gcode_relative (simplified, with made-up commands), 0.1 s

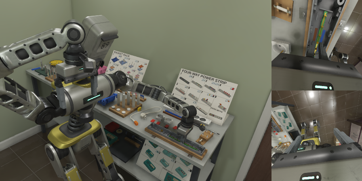R 282 -192 471, 0 0 -100, 0 -100 0, 110. L 441 367 24, -1 0 -100, 3 -100 0, 13. Base. Camera 775 -522 793, -55 70 -45, 77 64 5

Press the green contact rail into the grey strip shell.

T2 G91 G1 X0.0 Y0.0 Z7.0
